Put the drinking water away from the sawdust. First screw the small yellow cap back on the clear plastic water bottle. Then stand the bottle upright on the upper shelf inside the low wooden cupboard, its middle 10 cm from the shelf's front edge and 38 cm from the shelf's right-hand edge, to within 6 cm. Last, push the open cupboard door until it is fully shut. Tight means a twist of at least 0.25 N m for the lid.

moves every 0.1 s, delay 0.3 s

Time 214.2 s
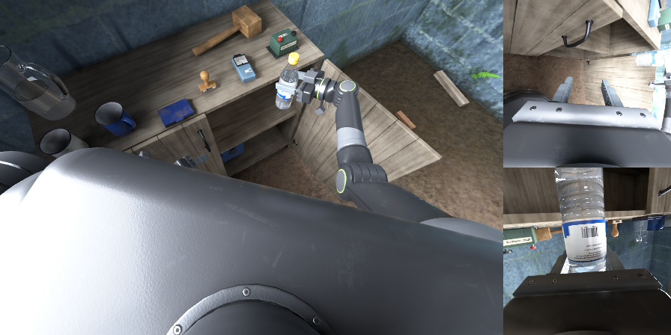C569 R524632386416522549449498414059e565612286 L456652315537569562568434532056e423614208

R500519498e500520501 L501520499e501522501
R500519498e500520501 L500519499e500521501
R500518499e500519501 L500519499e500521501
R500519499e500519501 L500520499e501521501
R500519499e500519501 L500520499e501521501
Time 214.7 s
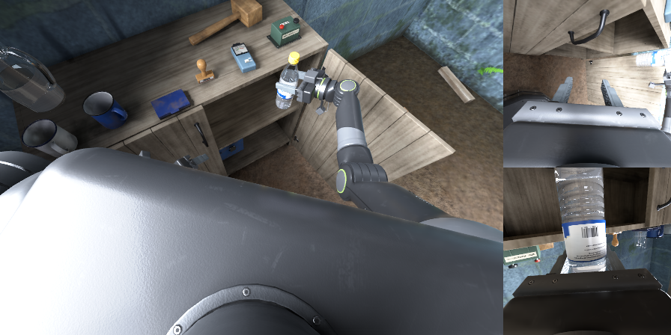C569 R524631386416522549449498414059e565611286 L457652315537569562568434532056e423614208

R500518499e500520501 L500519499e500521501
R500517499e500520501 L500519499e500521501
R501519498e500520501 L500521499e501521501
R501519498e500519501 L500520499e501521501
R501518499e500519501 L500518499e500521501
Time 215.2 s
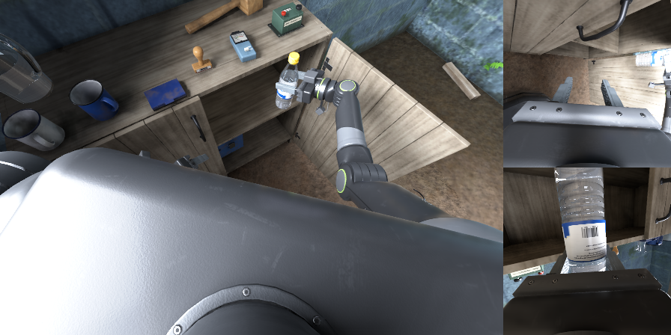C569 R524631386416522549449498414059e565611286 L457651315537569562568434532056e423614208

R500517499e500520501 L500518499e500521501
R500518499e500520501 L500520499e501522501
R500520499e500520501 L500521499e501522501
R500520499e500520501 L500521499e501522501
R500519499e500520501 L500520499e501522501
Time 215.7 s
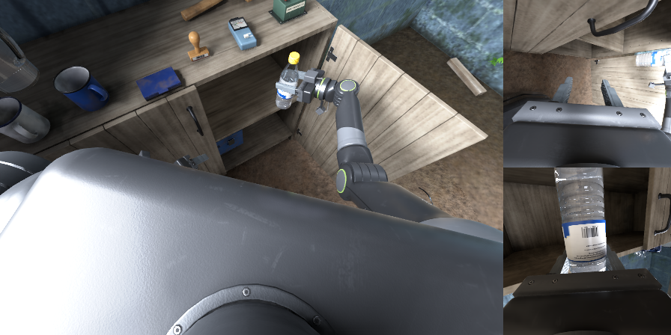C569 R524631386416522549449498414059e565611286 L456651315537569562568434532056e423614208

R500518499e500520500 L500520499e501522501
R501518499e500520500 L500519499e500522501
R501519498e500520500 L500520499e501522501
R501518499e500520500 L500519499e501521501
R500519499e500520501 L501520499e501521501
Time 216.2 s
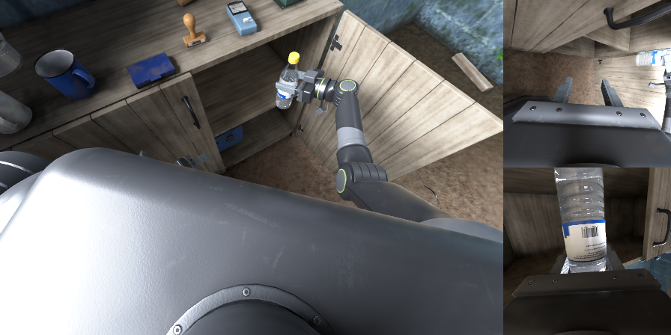C569 R524631386416522549449498414059e565611286 L456652315537569562568434532056e423614208

R500519499e500520501 L500520499e501522501
R500520499e500520501 L500521499e500522501
R500519499e500520501 L500520499e500522501
R500518499e500520500 L500520499e500522502
R500517499e500520500 L500518500e500522502
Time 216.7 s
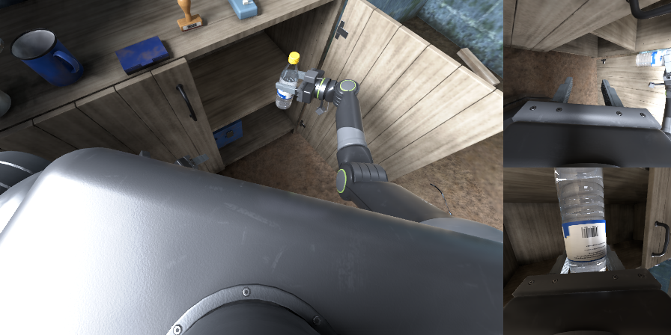C569 R524631386416522549449498414059e565613286 L457651315537569562568434532056e423615208

R500515499e500520500 L500515500e499521502
R501511499e500518500 L500512499e499519502
R501507499e500512500 L500509499e500513501
R500504499e500506500 L500506499e501507501
R500502499
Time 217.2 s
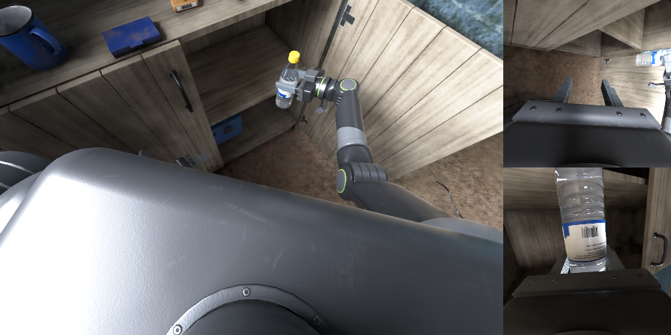C569 R524630386416522549449498414059e565612286 L456650315537569562568434533056e423614209

hold
hold
hold
hold
R500498499 L501502500
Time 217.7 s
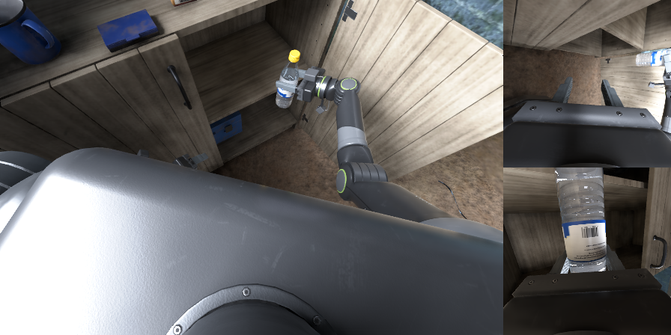C569 R524630386416522549449498414059e565613286 L456650315537569562568434532056e423615209

Re500505500 L500504500e501506501
Re500509500 L500506499e500509501
R500498499e500510500 L500508499e500511501
Re500511500 L500510499e501512501
Re501513500 L500513499e501514501
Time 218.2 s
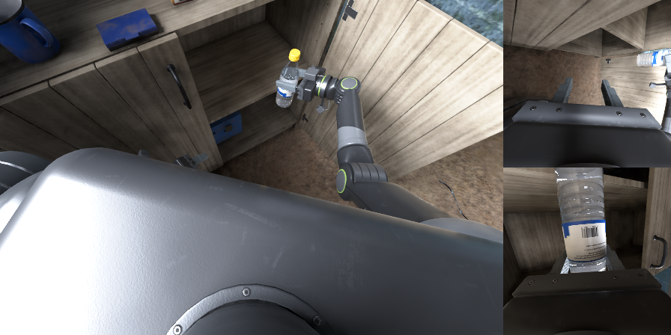C569 R524628386416522549449498414059e565612286 L456650315537569562568434532056e423614209

Re501515501 L500515499e501516501
Re501516501 L500516499e500518501
Re501517502 L500518500e500519501
Re501517502 L500519500e500520501
Re501518503 L500520499e501521501
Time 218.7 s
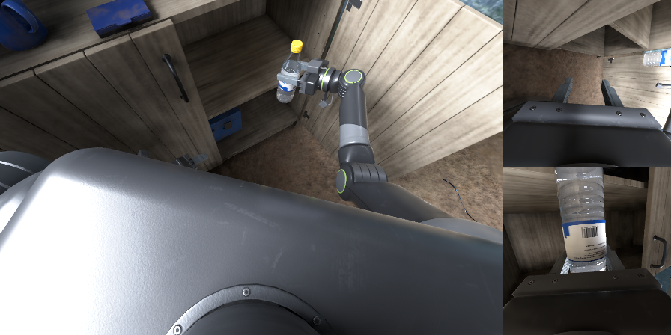C569 R524621386416522549449498414059e565612286 L457650315537569562568434532056e423614209

Re502518503 L500520499e501522501
Re502518503 L500520499e501521501
Re502517504 L500521500e501521501
Re502516504 L500521500e501521501
Re502516505 L500520499e501521501
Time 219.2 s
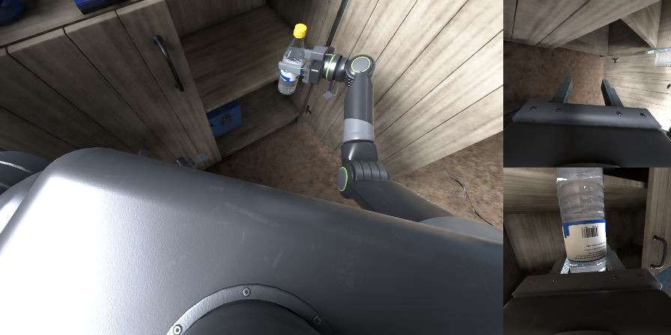C569 R524610386416522549449498414059e565611287 L456650315537569562568434532056e423614209

Re502516505 L500519499e501521501
Re502516505 L500518499e500521501
Re502515505 L500516500e500520501
Re502512505 L500515500e500518501
Re502510504 L500513500e501515501
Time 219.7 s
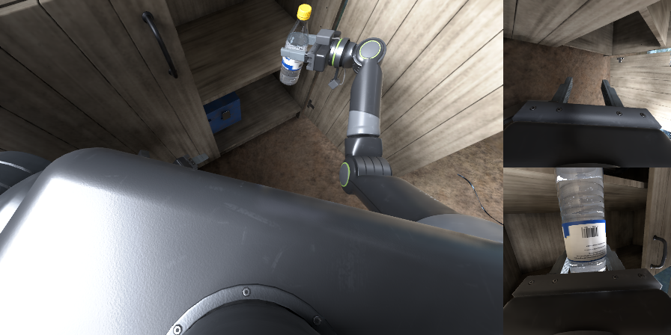C569 R524599386416522549449498414059e566609290 L456650315537569562568434533056e423614209

R500499499e501509503 L500511499e501512501
Re501507502 L500508499e500510501
L500506499e501507501
R501499499 L500504499e501505501
hold
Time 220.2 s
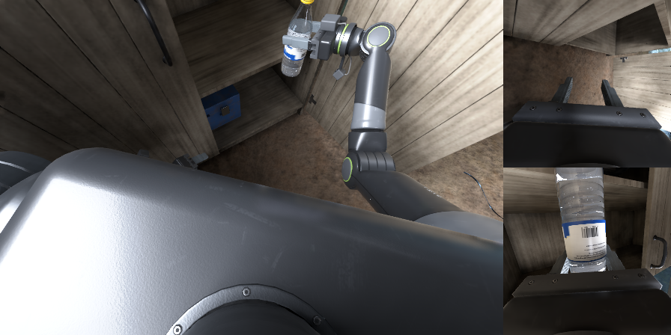C569 R524590386416522549449498414059e567607292 L456650315537569562568434532056e423614209

R500499499
L500500500
hold
hold
R495499501
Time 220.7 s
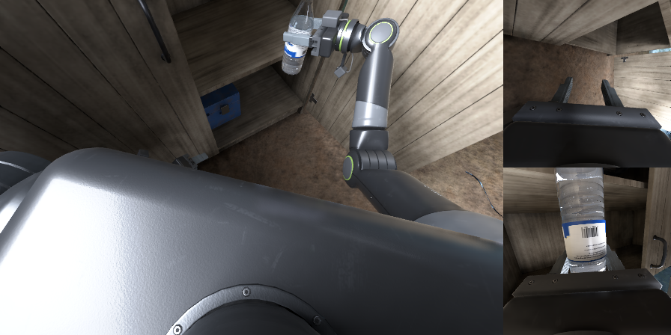C569 R524589386416522549449498414059e567607293 L456650315537569562568434532056e423615209

R489500503
R481501507
R474502510
R465502513
R461502516
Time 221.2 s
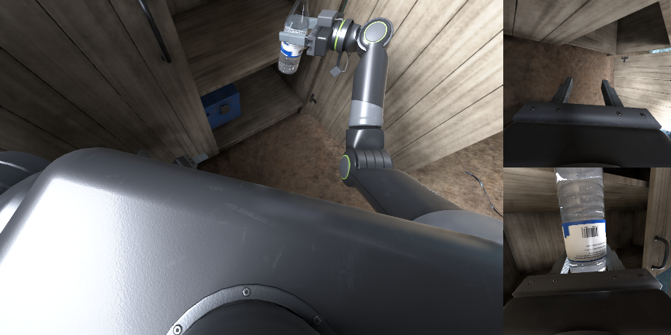C569 R520589388416522549449498414059e565607293 L456650315537569562568434532056e423615209

R459503517
R458503516
R458503516
R458502517
R458502517
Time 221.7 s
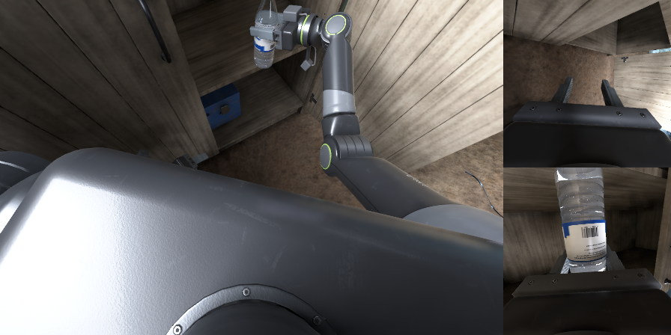C569 R500592396416521549450498414059e552601299 L457650315537569562568434532056e423615209

R461503515
R467504513500501499500
R473504511
R482505507500500500500
R490506504
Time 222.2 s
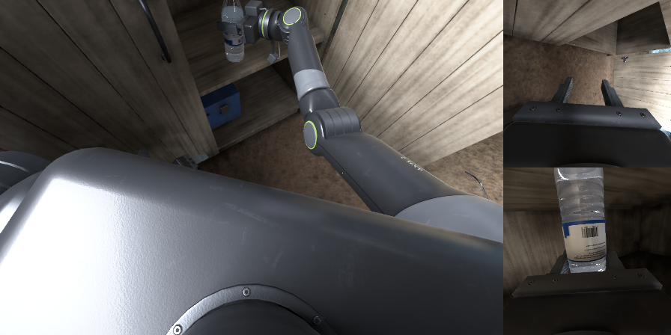C569 R476594405416521549449498414059e540588306 L457650315537569562568434532056e423615209

R497506502
R501505499
R502503498
R501502498
hold
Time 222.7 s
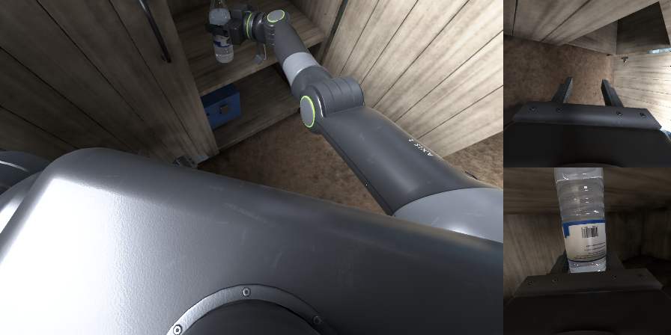C569 R469599408416522549449498414059e536575312 L457650315537569562568434532056e423615209

hold
R501501498500500500540
R501501498500500500540
R502501498500500500540
R502501498500500501540
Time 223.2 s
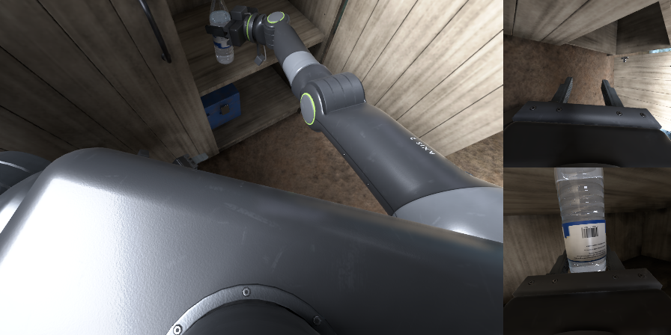C569 R469599409416522549449499414059e536573313 L457650315537569562568434532056e423615209

R502501498500500501540
R501500498500500500537
hold
hold
hold
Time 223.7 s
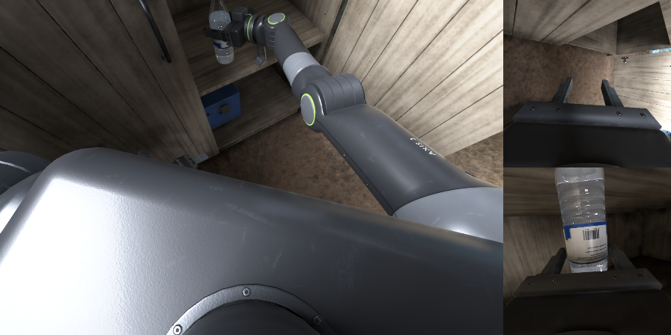C569 R469600409416522549449498414089e536574313 L457650315537569562568434532056e423615209

hold
R504498496
R511497492
R520497487
R527496482500500500497
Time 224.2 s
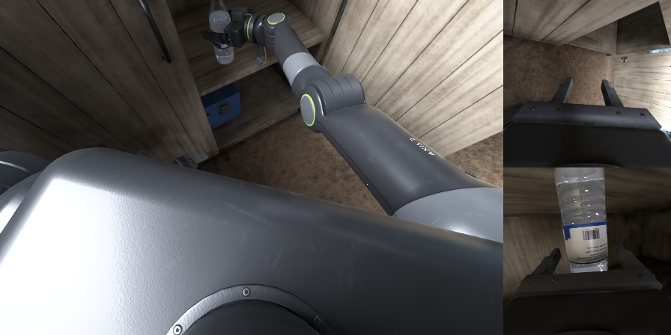C569 R469600408416522549449499414105e536574313 L457650315537569562568434532056e423615209

R534497478500501500497
R540498475
R543500474501501501500
R543503474500502501500
R544506474500503500493
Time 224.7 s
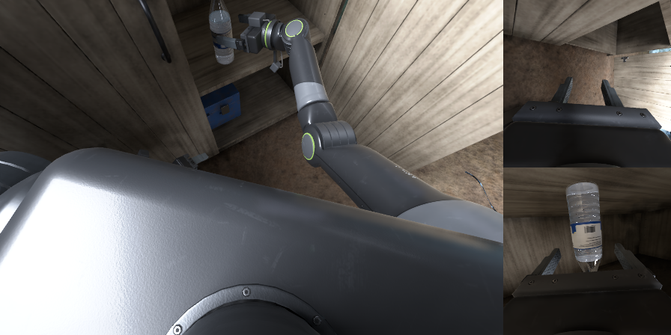C569 R483599400417523550448498415105e540594302 L457650315537569562568434532056e423615209

R545507473501504500500
R545508472501504500493
R544508472500504500500
R544508473500504500493
R545508473500504500500
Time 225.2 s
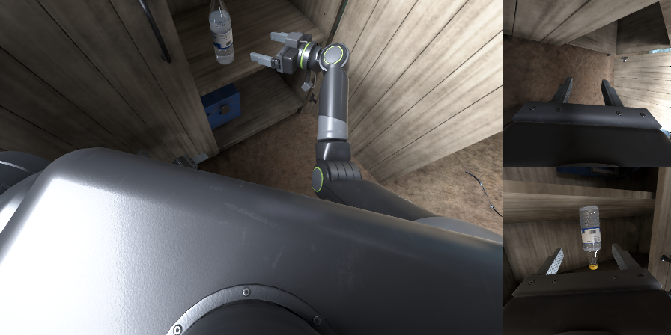C569 R508602386420523556442499418088e549611288 L457650315537569562568434532056e423615209

R545508472500504500493
R545508472501505500500
R544508472501505500493
R544508472500504499500
R545508472500504499493
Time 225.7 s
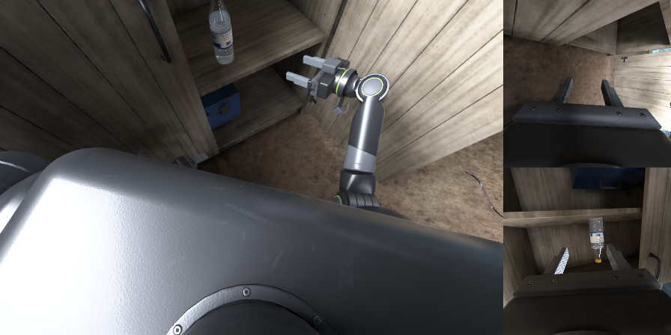C569 R533607371426524563435499424074e564622272 L457650315537569562568434532056e423615209

R545508472500504499500
R544508472500504499493
R544507472500505499500
R545506472500505499493
R545506472500504499500
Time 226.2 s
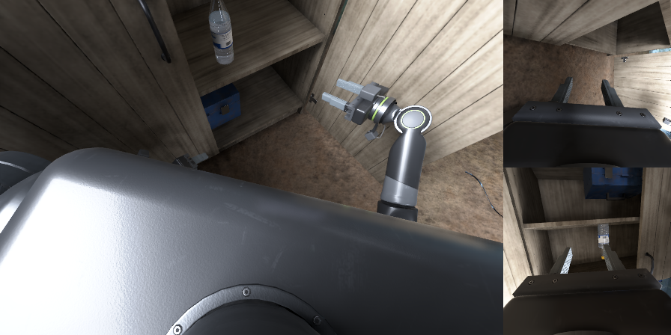C569 R558612356432525569429500429053e585625253 L456650315537569562568434532056e422615209

R545506472500504499493
R545506473500504499500
R545505473500504498493
R545504473500505498500
R545503473499505499493
